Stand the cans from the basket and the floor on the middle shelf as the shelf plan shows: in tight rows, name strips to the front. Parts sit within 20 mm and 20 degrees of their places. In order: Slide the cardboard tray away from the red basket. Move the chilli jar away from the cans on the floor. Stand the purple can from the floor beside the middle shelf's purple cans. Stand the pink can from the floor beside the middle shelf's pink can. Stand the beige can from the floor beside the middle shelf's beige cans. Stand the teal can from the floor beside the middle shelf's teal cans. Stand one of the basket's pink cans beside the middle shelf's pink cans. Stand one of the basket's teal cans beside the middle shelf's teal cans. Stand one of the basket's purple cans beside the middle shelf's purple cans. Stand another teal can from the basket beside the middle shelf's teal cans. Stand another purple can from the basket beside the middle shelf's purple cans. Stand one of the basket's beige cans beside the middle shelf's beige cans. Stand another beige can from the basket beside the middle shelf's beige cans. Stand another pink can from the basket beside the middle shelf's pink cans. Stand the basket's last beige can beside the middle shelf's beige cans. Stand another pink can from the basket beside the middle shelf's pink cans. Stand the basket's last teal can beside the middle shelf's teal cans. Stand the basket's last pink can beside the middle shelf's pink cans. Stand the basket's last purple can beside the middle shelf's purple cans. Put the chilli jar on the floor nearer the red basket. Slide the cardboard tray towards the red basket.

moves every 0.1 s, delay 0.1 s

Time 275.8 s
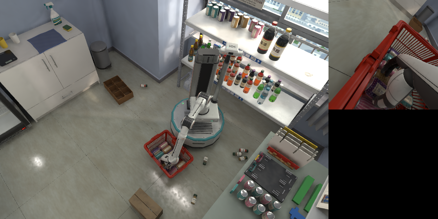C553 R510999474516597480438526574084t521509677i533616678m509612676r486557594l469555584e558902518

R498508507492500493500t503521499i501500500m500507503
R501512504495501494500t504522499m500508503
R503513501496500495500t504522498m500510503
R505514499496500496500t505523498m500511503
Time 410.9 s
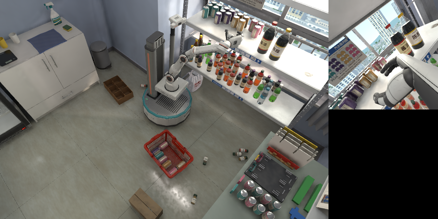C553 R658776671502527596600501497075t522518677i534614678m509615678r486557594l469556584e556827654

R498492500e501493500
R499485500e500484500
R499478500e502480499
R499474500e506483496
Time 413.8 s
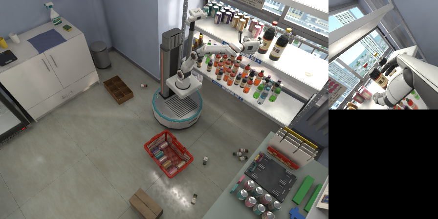C553 R682750606537527589592501462075t522518677i534614678m509615678r486557594l469556584e581801626

B558521421
B557521423
B553519427
B550518431
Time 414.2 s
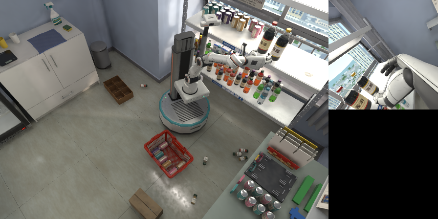C553 R684750560557527578581501441075t522518677i534614678m509615678r486557594l469556584e591801604

B544517439
B540516445
B533513454
B526510463
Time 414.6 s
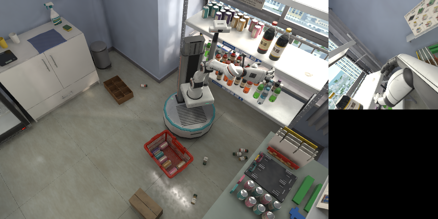C553 R680750528569527568570501428075t522518677i534614678m509615678r486557594l469556584e595801587

B519508474
B511505485
hold
hold
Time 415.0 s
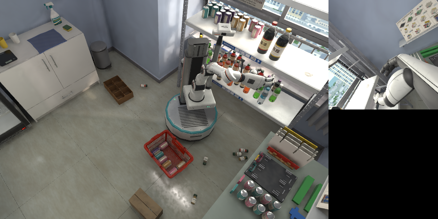C553 R677750518572527564566501425075t522518677i534614678m509615678r486557594l469556584e595801582

hold
hold
R499506492502502501500t500499500i500501500m500501500
R498512483505504502500
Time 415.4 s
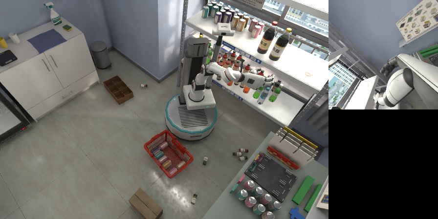C553 R677751517573526563565502424075t522518677i534614678m509615678r486557594l469556584e595801582

R497522471509506504500
R496529464511508505500
R495534460512510506500
R494534461512510506500
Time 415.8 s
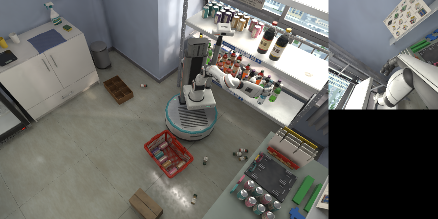C553 R676763502578522558555519419076t522518677i534615678m509616678r486557594l469556584e595803578

R492536462512510506500
R491537463512510506500
R489537465512511507500
R488539466512511507500
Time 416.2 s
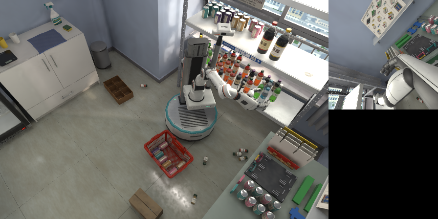C553 R672779484585519549540540417076t522518677i534615678m509616678r486557594l469556584e594806573

R488539468511510506500
R487540469511510506500
R485541470511511506500
R483542472511511506500
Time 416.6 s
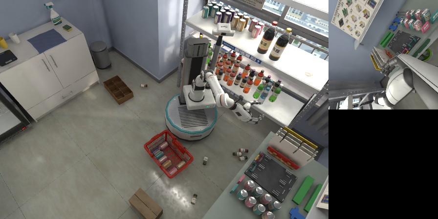C553 R667797469590518539523557421076t522518677i534615678m509616678r486557594l469556584e593808569

R482543474511511506500
R482543475512511506500
R481543476511510507500
R480543478510510507500
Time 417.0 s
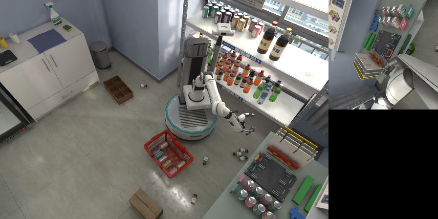C553 R659817457594520528505571430076t522518677i534615678m509616678r486557594l469556584e592810566

R478545480511511507500
R478543482511510506500
R477544484510510506500
R477545485510511506500
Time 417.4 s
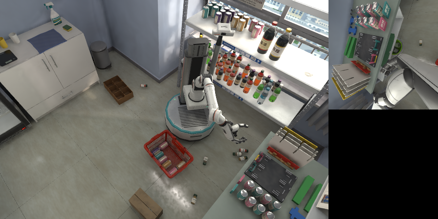C553 R649838447596525516488582444076t522518677i534615678m509616678r486557594l469556584e590813562

R477544487510511507500
R475545488510510507500
R474544491509510506500
R473545492509510507500
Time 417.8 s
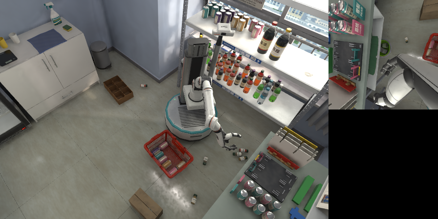C553 R638858441595531505473588460076t522518677i534615678m509616678r486557594l469556584e589815559

R473545494510510507500
R474544495510510507500
R472544497509511507500
R472544499509510507500
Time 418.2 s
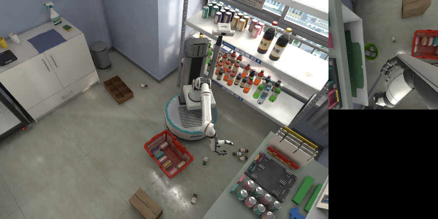C553 R626879438592540496460589479076t522518677i534615678m509616678r486557594l469556584e587818556

R471544501509510507500
R471545502509510508500
R470544504508510508500
R470543505508510507500
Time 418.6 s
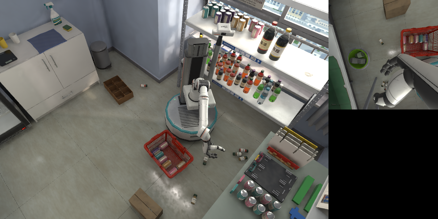C553 R613899438586550488449586498076t522518677i534615678m509616678r486557594l469556584e584821553

R471543507508510507500
R471542509508509508500
R470542510508509508500
R469542511508509508500
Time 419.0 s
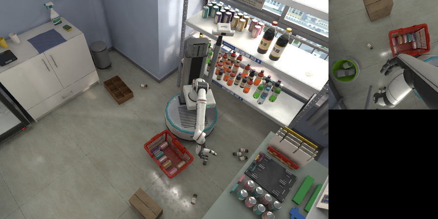C553 R599919441578560483442580516076t522518677i534615678m509616678r486557594l469556584e582824550

R471540512507509508500
R471540514507509508500
R471540516507509508500
R470541518507509508500
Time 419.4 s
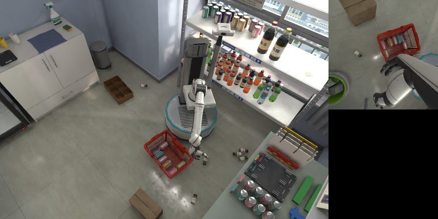C553 R585938447569570480437571533076t522518677i534615678m509616678r486557594l469556584e579828547

R471540518507508508500
R472539519507508508500
R472539521507508508500
R472539522506508509500
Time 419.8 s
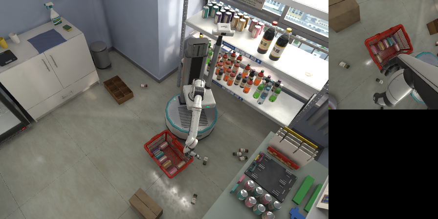C553 R572957455558579480435559547076t522518677i534615678m509616678r486557594l469556584e576833544

R473539523506507509500
R473539524506507508500
R474540524506507508500
R475539525505507508500
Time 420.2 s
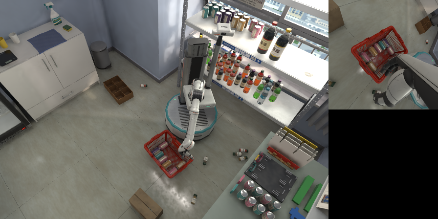C553 R559975466546587482435547559076t522518677i534615678m509616678r486557594l469556584e573839541

R477540526505506508500
R478541526505506508500
R480541524504506508500
R481543524504505508500
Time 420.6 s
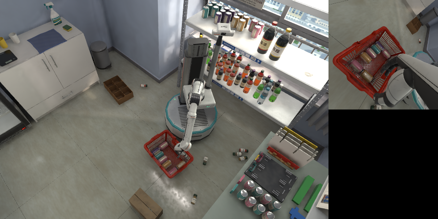C553 R549993477535592485436536568076t522518677i534615678m509616678r486557594l469556584e569848537

R485545522504504507500
R489545519503504505500
R493545513502503504500
R497544508501502503500
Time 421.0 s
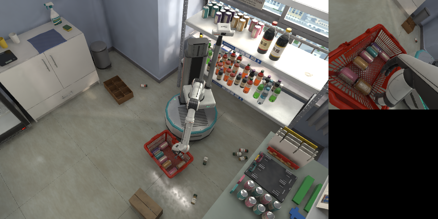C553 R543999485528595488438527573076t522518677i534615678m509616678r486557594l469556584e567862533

R501544503
R504540500
R505532500
R503522500
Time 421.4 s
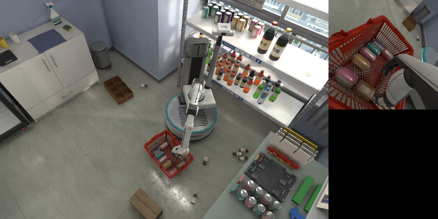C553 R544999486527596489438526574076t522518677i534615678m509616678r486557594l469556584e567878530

R501509499499500501500
hold
R501499500
hold
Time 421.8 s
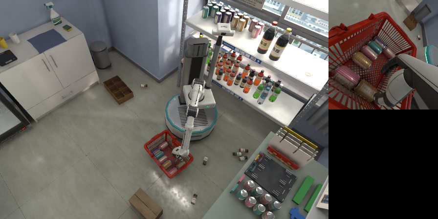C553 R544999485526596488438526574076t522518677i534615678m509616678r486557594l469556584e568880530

hold
hold
R501508500
R502518499
R503526499500501500500
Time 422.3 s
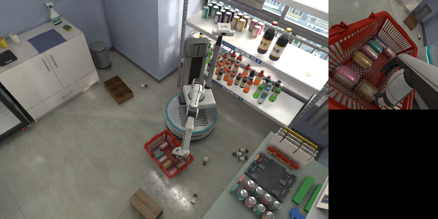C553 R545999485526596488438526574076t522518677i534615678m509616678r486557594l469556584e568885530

R504529498
R504530499
R503528499
R502525499
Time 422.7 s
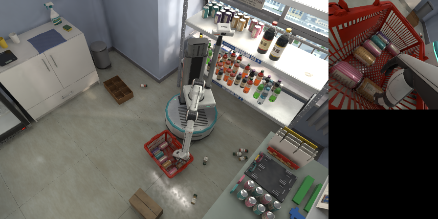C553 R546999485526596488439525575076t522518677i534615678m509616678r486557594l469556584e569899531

R501520500
R500515500
R499512500
R499510500
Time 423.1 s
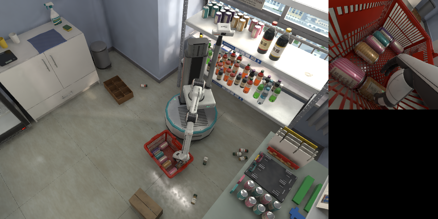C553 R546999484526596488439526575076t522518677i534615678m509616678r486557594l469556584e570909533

R499509501
R497505503
R495502508
R494501510t501504500
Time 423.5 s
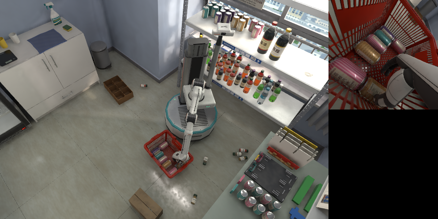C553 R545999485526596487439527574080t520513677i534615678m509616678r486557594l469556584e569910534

R493501511
R493501512t502507500
R493501512
R493501512t503508500
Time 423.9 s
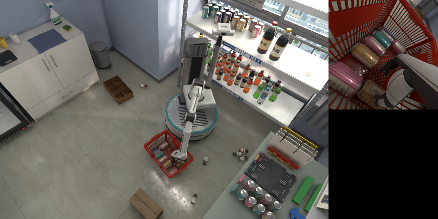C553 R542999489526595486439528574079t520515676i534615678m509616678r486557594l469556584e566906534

R493501512
R493501512t504508501
R493501512t504509501
R496497508t504510500
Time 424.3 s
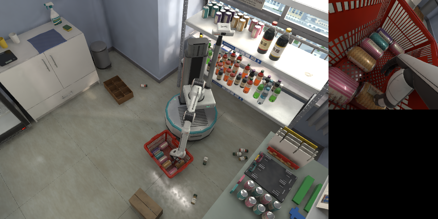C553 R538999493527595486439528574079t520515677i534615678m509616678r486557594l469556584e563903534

R500492504
R501486498t504506500
R502482492t500497500
R504483483499501501500t498494500
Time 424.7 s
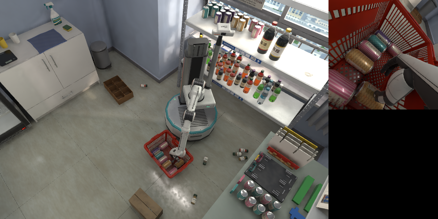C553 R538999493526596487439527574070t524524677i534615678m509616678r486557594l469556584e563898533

R506488476498501501500
R505492478
R504496483499500500500
R502498491
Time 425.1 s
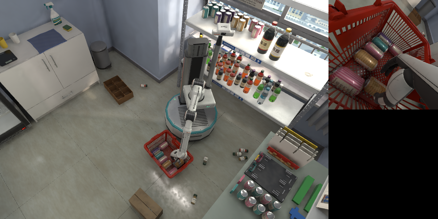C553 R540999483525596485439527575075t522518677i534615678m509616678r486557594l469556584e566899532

hold
R500499500499500500500
hold
hold
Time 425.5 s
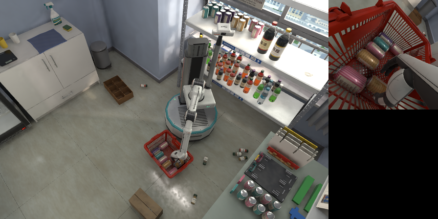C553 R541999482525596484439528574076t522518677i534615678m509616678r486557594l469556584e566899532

R500508501t499497500i500502500m500502500
R500517501t499495500i500504500m500504500
R501521502
R501520499
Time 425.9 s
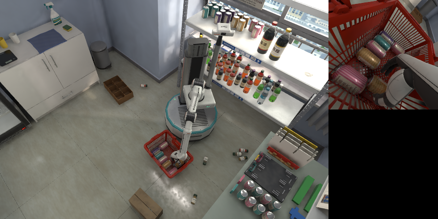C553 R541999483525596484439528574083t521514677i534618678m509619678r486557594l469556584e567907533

R502518498t500499500
R502515498
R502512497
R502510497t500504500i500497500m500497500
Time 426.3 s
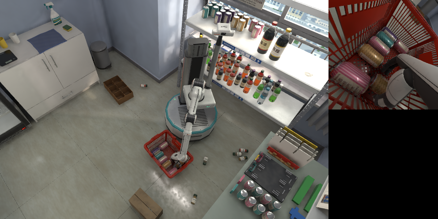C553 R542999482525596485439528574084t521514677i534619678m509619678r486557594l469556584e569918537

R502509498t500509500i500492500m500491500
R501508498t500512500i500488500m500488500
Rt500511500i500488500m500488500
Rt500510500i500489500m500489500
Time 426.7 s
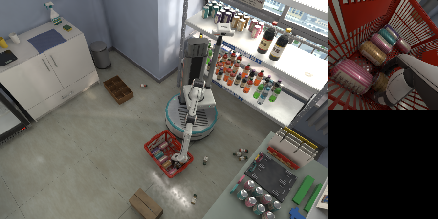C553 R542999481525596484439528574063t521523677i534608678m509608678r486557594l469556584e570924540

R500499500t500499500i499500500m500499500
Rt501511498i499496499m499496498r500500498l501500499
Rt502524496i498491498m499491496r500500496l501501496
Rt503532493i499485497m499486495r500500496
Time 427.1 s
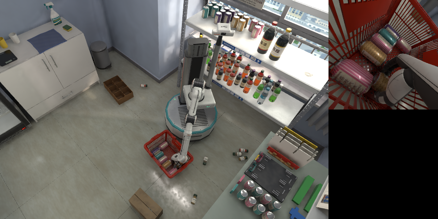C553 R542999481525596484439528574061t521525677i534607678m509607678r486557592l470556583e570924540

Rt502530494r500500496l501501496
Rt502531493i499482497m500483496r500500496l501501497
Rr500501496l501501497
R500499500r500501496l500501497
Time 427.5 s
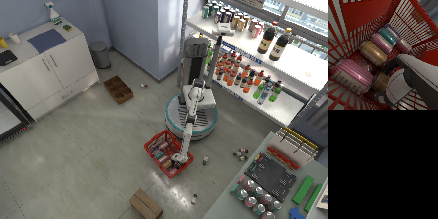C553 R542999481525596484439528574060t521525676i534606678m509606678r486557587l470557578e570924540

Rt502532493i498483497r500501496l500501497
R500498500
R499492501r500501496l500501497
R498484503
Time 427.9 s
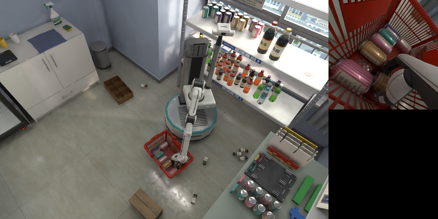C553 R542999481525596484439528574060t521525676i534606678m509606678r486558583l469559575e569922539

R496478503
R496473504r499502498l500500499
R495464506
R493455506
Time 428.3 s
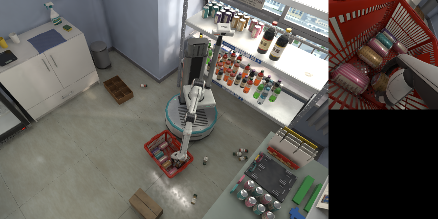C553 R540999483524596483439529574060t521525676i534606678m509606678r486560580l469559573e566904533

R491448506
R491445507
R492446507
R493447506
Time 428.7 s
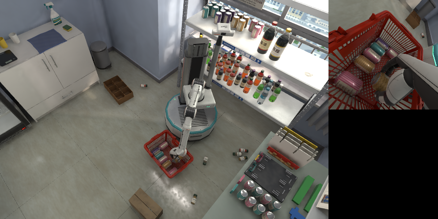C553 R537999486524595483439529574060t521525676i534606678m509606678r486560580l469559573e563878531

R496450503502499501500
R499452500501497502500
R504451497501495503500
R508450495502494503500
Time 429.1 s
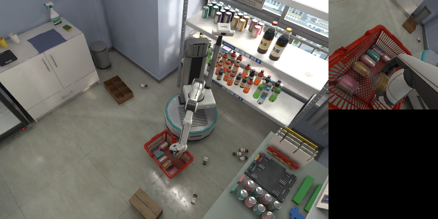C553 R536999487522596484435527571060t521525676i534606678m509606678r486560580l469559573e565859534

R512449493502493504500
R514449491501492505500
R517449490500491506500
R519449490500490506500
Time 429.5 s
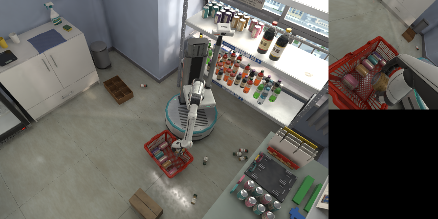C553 R542991483516598487425521563060t521525676i534606678m509606678r486560580l469559573e574842539

R521448490500490507500
R521449490500490507500
R523449490499490507500
R524450491498490508500
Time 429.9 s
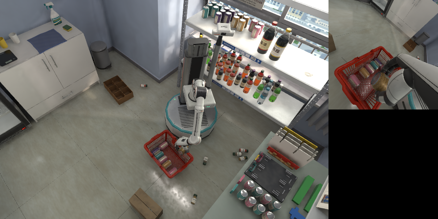C553 R551969479507599487414513550060t521525676i534606678m509606678r486560580l469559573e584828547

R525451492498490508500
R526451492498490508500
R526451493497490508500
R527451495496491508500
